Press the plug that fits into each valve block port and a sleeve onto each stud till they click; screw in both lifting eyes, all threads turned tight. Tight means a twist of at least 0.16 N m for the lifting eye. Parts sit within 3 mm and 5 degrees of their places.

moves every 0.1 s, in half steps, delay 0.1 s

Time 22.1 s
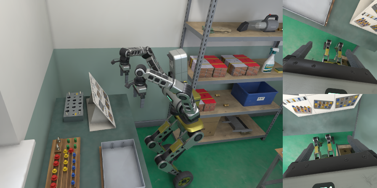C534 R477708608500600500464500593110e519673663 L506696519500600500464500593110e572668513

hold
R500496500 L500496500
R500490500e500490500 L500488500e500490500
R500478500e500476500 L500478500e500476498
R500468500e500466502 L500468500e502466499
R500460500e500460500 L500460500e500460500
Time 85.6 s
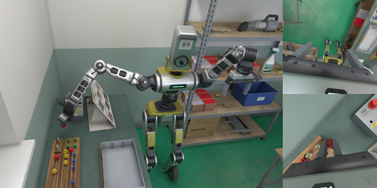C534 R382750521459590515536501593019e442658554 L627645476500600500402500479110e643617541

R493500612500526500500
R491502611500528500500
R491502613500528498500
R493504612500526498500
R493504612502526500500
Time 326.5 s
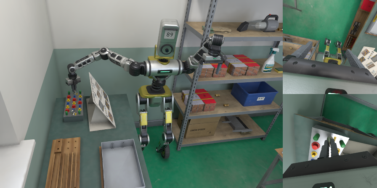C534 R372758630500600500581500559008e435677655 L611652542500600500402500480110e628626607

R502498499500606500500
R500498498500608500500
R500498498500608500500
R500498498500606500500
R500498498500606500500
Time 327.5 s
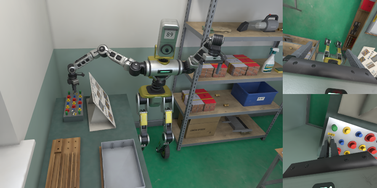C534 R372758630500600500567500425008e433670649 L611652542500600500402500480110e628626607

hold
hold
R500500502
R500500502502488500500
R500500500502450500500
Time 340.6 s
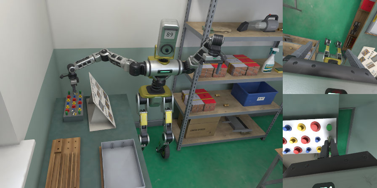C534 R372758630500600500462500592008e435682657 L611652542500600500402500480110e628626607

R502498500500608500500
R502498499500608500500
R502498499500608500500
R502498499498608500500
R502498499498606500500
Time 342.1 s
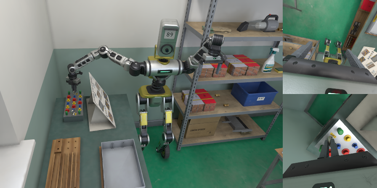C534 R372758630500600500591500458008e434673652 L611652542500600500402500480110e628626607

R500498498500556500500
R500498498500520500500
hold
hold
R500498498500498500536
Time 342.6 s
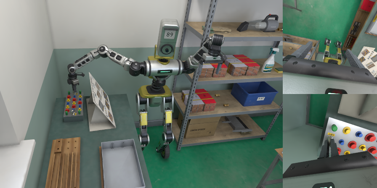C534 R372758630500600500566500425008e433671650 L611652542500600500402500480110e628626607

hold
hold
R500500502
R500500502500490500500
R500500502500454500500
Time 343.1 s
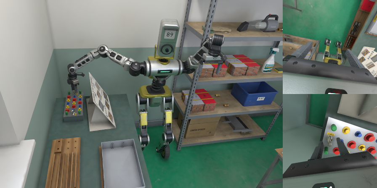C534 R372758630500600500567500426044e433671650 L611652542500600500402500480110e628626607

R500500500500418500500
R500500500500402500500
R500500500500400500500
R500500500500400500500
R500500500500398500500
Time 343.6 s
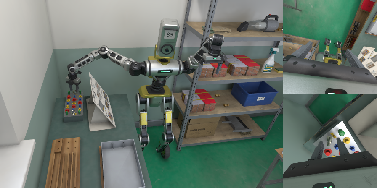C534 R372758630500600500597500478044e434674653 L611652542500600500402500480110e628626607

R500500500500398500500
R500500500500400498500
R500500500500400500500
R500500500500400500500
R500500500500400500500
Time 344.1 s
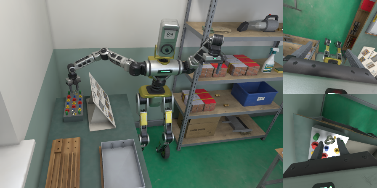C534 R372758630500600500568500574044e435679656 L611652542500600500402500480110e628626607

R500500500500400500500e500506502
R500500500500400500500
R500500500500408500500
R500500500500446500500
R500500500500482500500
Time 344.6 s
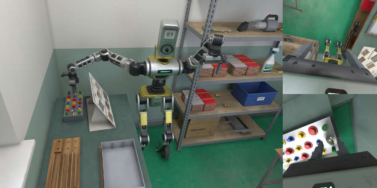C534 R372758630500600500482500598044e435681657 L611652542500600500402500480110e628625607

hold
hold
R500500500500502500460
R500500500500500500460
R500500500500500500460
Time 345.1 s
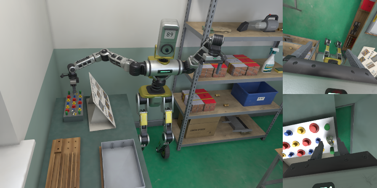C534 R372758630500600500474500597044e435682657 L611652542500600500402500480110e628625607

R500500500500500500488
hold
hold
R500500500500510500500
R500500500500542500500
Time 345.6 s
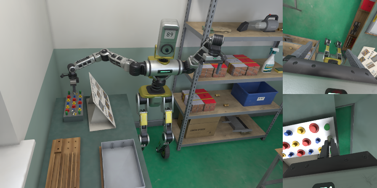C534 R372758630500600500474500597008e435682657 L611652542500600500402500480110e628625607

R500500500500572500500
R500500500500586500500
R500500500500588498500
R500500500500590498500
R500500500500586500500
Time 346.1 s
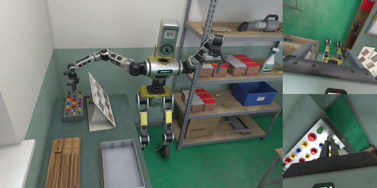C534 R372758630500600500536500593008e435680656 L611652542500600500402500480110e628625607

R500500500500570500500
R500500500500554500500
R500500500500546500500
R500500500500544500500
R500500500500546500500
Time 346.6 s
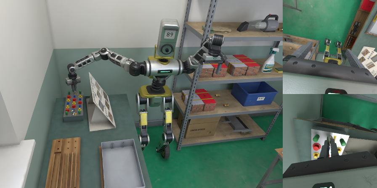C534 R372758630500600500584500555008e435678655 L611652542500600500402500480110e628625607

R500500500500546500500e496488491
R500500500500548500500
R500500500500548500500
R500500500500548500500
R500500500500550500500
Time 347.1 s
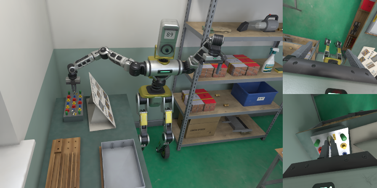C534 R372758630500600500598500519008e434675654 L611652542500600500402500480110e628626607

R500500500500490500500
hold
hold
hold
hold
R500500502500506500536
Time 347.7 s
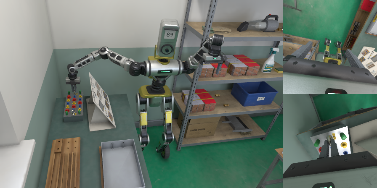C534 R372758629500600500599500514008e434675653 L611652542500600500402500480110e628626607

hold
hold
R500500500
R500496500
R500478500
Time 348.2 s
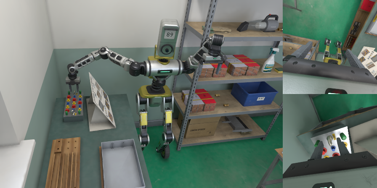C534 R372758630500600500599500512044e434675654 L611652542500600500402500480110e627626607

R500460500
R500448498
R500442498
R500440500
R500440500
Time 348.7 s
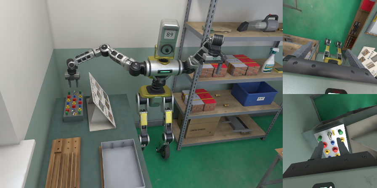C534 R372745630500600500599500512044e436670654 L611652542500600500402500480110e627626607

R500440500
R500440500
R500446500
R500454500
R500466500
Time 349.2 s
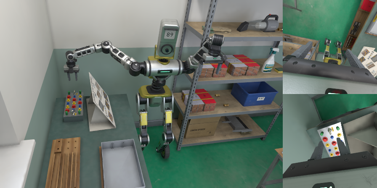C534 R372729630500600500599500512044e439663654 L612652542500600500402500480110e627626607

R500480500
R500492500
hold
R500500502
hold
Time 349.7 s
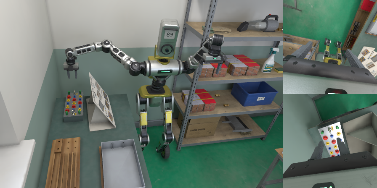C534 R372725630500600500599500512044e439661654 L611652542500600500402500480110e627626607

R500500500
hold
hold
hold
hold
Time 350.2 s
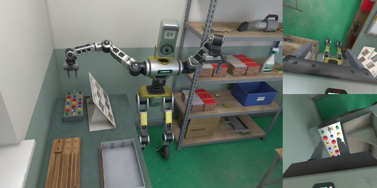C534 R372725630500600500599500512044e439661654 L611652542500600500402500480110e627626607

hold
hold
hold
hold
hold
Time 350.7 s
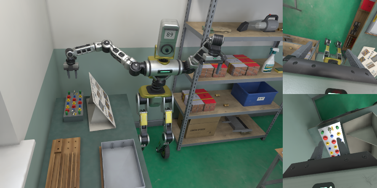C534 R372725630500600500599500512044e439661654 L611652542500600500402500480110e628626607

done
